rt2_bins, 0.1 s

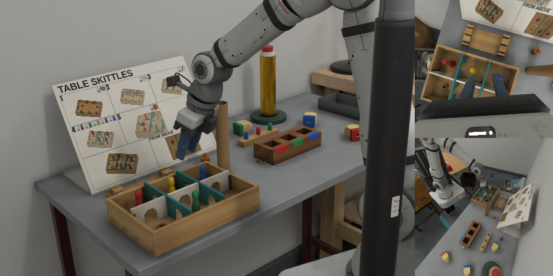R 488 251 141, 29 22 -93, 61 -79 0, 38. Camera -613 614 641, 87 -33 -38, -37 -93 -5

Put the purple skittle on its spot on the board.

0 146 123 132 128 128 128 166
